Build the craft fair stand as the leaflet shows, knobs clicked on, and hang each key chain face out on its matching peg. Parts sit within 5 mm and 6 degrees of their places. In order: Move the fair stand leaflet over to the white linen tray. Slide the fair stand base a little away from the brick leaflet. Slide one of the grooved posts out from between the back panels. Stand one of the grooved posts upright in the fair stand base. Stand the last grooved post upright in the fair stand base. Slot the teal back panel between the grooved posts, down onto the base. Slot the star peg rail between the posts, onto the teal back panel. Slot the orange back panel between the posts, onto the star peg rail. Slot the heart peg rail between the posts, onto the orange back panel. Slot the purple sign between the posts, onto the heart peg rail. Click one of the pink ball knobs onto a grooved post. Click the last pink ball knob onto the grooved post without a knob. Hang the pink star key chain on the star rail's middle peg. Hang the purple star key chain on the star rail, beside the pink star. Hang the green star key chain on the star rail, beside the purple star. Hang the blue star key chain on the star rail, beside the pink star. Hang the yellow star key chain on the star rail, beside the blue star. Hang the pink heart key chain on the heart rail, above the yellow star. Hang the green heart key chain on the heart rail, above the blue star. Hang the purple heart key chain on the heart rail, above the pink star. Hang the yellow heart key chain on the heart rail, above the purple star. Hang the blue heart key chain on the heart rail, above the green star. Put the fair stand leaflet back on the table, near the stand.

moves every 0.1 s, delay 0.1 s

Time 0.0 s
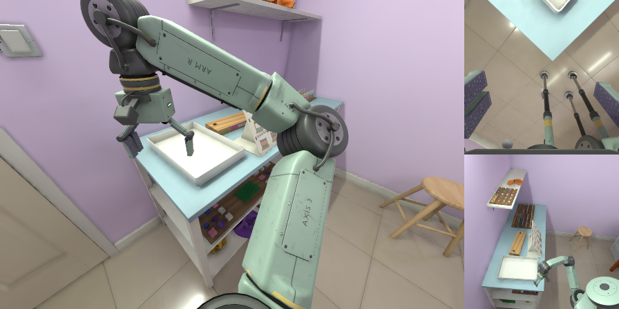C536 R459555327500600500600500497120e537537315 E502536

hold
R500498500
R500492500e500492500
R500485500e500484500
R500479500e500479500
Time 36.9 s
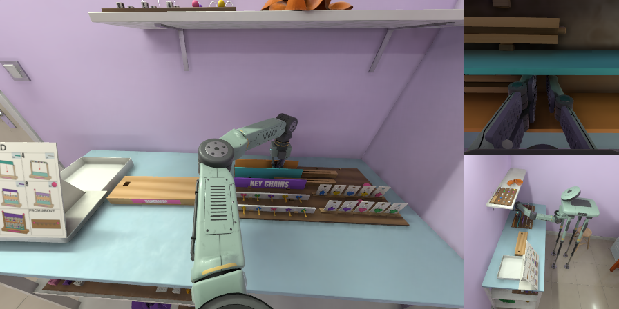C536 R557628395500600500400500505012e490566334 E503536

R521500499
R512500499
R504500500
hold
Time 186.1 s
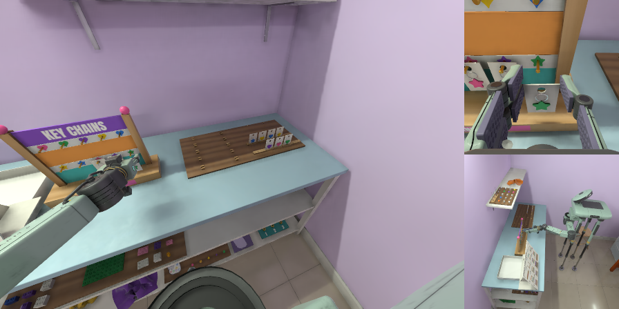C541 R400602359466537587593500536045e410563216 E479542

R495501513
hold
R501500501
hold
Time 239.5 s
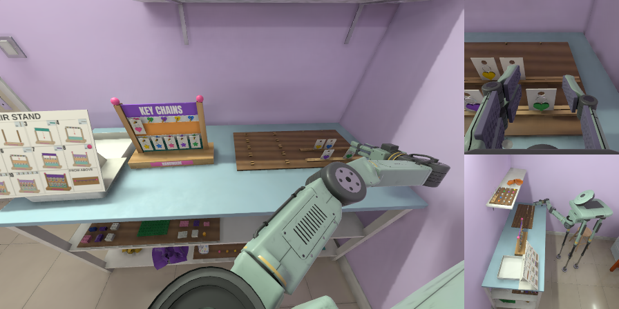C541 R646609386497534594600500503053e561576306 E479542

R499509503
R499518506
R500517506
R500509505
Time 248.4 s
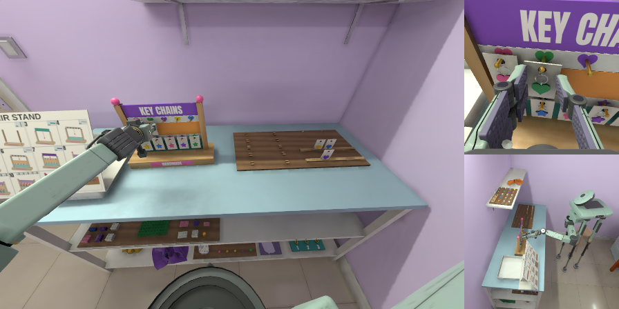C541 R414585389482535592598500519036e405566244 E479542

R499501508
R499500507
R500500505
hold
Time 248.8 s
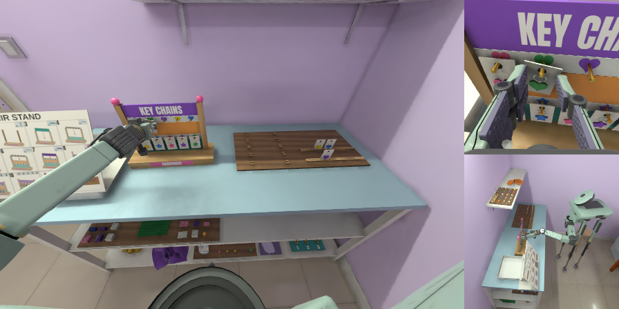C541 R413585392482535592598500519035e405566247 E479542

R500500500
hold
hold
hold
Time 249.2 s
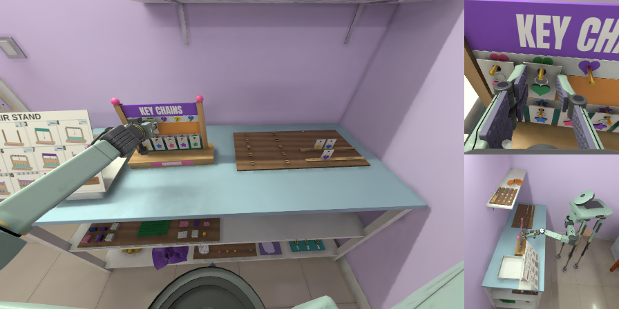C541 R413585392482535592598500519035e405566247 E479542

R501499485
R504497470500500500518
R513495462
R525498461
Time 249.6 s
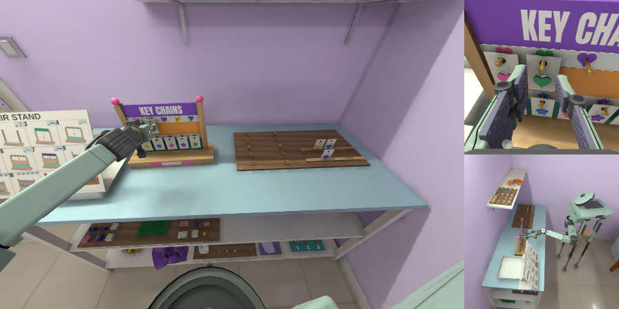C541 R414585386482535592598500519036e405565241 E479542

R541501475500501500500
R556504489
R563505499500502500500
R564506502500502500500
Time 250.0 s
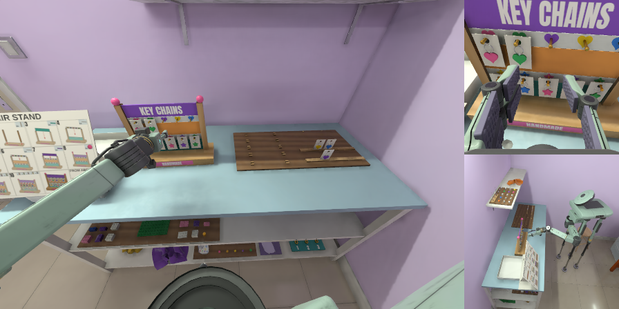C541 R431585374482534592598500519054e405568235 E479542

R565506503500502500500
R565505503500502500500
R565506503
R566506503500502500500
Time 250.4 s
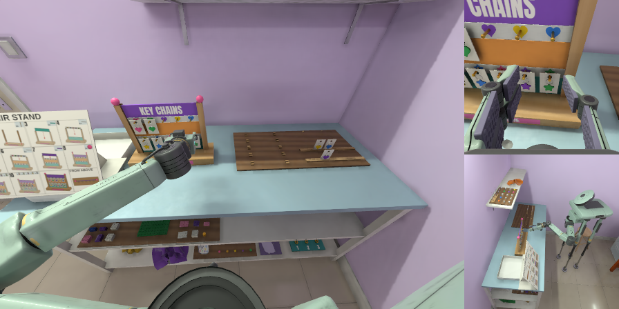C541 R462587375485534593599500516054e406569260 E479542

R566506503
R563505502500502500500
R563505502
R563505503499502500500
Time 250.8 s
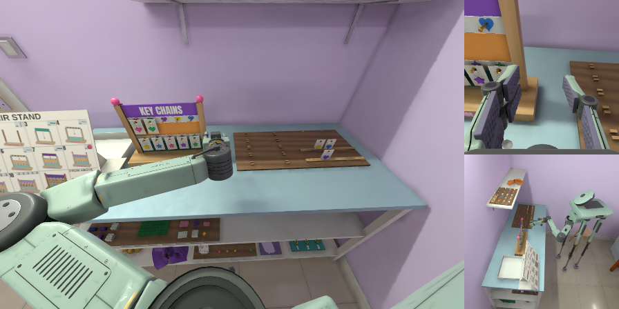C541 R491590376488534593599500513054e417566289 E479542

R563505503e545499562
R563506502500501500500e550496557
R564506502500502500500e556481548
R565505502500502500500e560478542
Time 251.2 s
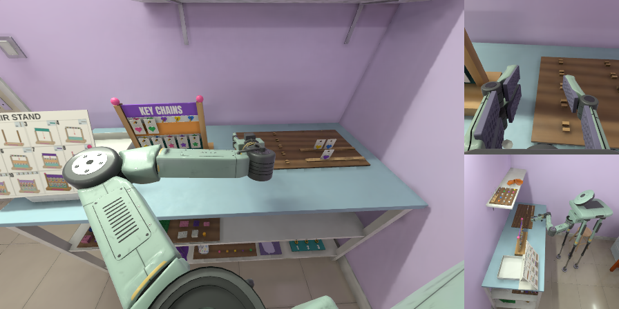C541 R515592377489534593599500512054e432564309 E479542

R564505502500502500500e563480535
R565505502500502500500e564487530
R563505502500502500500e561499525
R565506502e562503521
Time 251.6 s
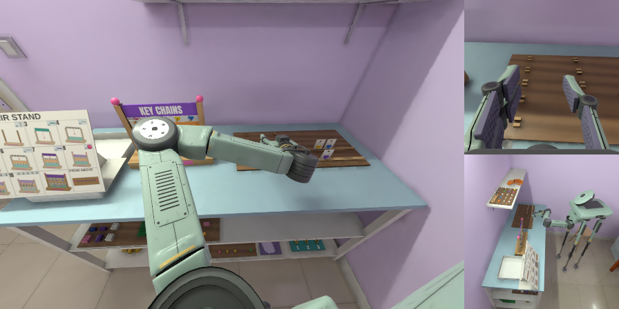C541 R543594378491534594600500509054e460556325 E479542

R564506502499502500500e564492512
R565505502500503500500
R565504502
R563506503500502499500
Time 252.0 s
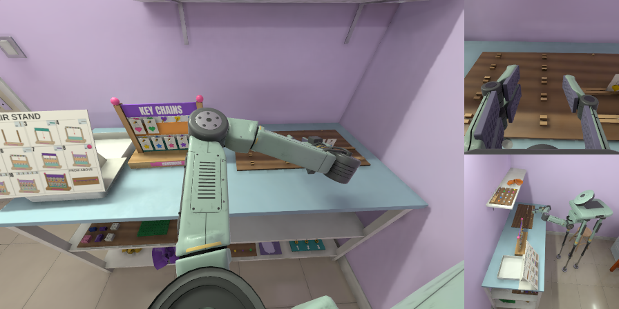C541 R572596379493534594600501507054e488555332 E479542

R563508504500503499500
R562512505500503500500e556505492
R557518507e553508489
R548521510
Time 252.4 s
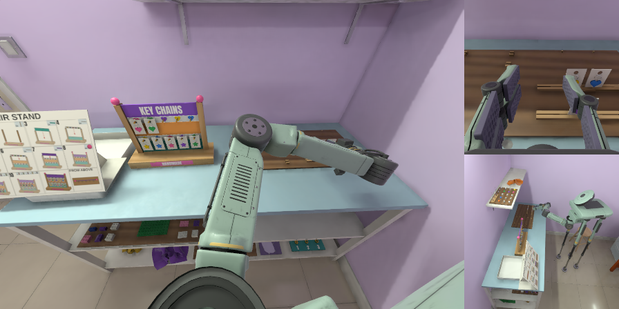C541 R600600381496534594600500505054e515558330 E479542

R534521510
R521517508
R510510504
hold
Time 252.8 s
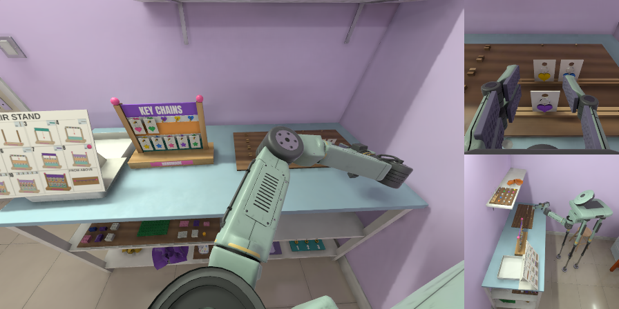C541 R616608384496534594600500505054e531565326 E479542

hold
hold
R499509503
R498518506
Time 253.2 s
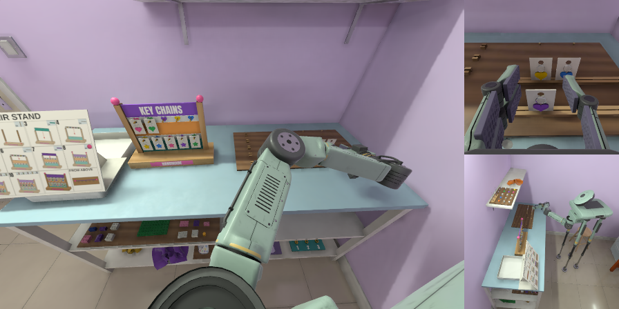C541 R617609384497534594600500504054e531566326 E479542

R498517506
R499509505
R500504505
R500504505
